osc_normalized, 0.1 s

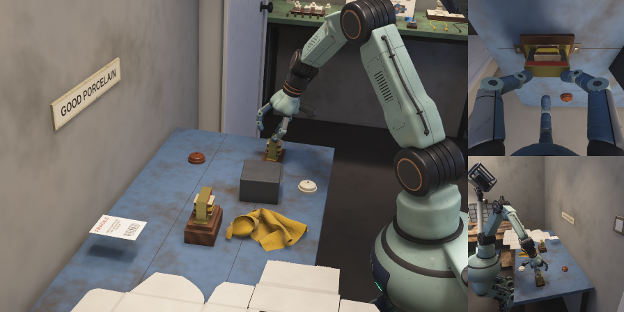R 281 -475 894, 32 -10 -94, 68 71 16, 52, tips 0 -33 146, 29 19 145, -30 17 146. Base. Camera 470 1128 1642, -4 -89 -46, -100 3 3

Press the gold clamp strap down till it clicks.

[0.000, 0.000, -0.009, 0.000, 0.000, 0.000, 0.23, 0.000, 0.000, 0.000, 0.000, 0.000, 0.000, 0.000, 0.000, 0.000, 0.000, 0.000, 0.000]
